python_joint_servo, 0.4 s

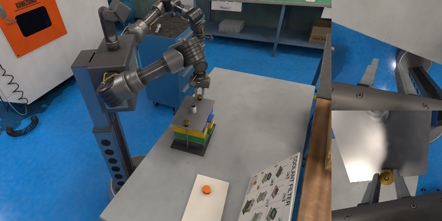R joints 114 -3 -116 98 -59 20 -63, 476 -1 222, 0 0 -100, -96 27 0, 27. L joints 125 45 -126 108 -73 20 -52, 499 360 277, 0 0 -100, -35 -94 0, 35. Torso joints 796. Base. Camera 379 -1093 1041, -7 76 -64, 100 2 -9
right.servo_j([1.994, -0.047, -2.033, 1.719, -1.037, 0.351, -1.106])
right.gripper.move(0.027)
left.servo_j([2.179, 0.779, -2.195, 1.881, -1.279, 0.349, -0.907])
left.gripper.move(0.035)
torso.move(0.796)
base.move(0.000, 0.000, 0.000)

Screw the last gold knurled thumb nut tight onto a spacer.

right.servo_j([1.926, -0.019, -1.934, 1.705, -1.159, 0.306, -0.256])
right.gripper.move(0.001)
left.servo_j([2.180, 0.779, -2.195, 1.883, -1.280, 0.349, -0.905])
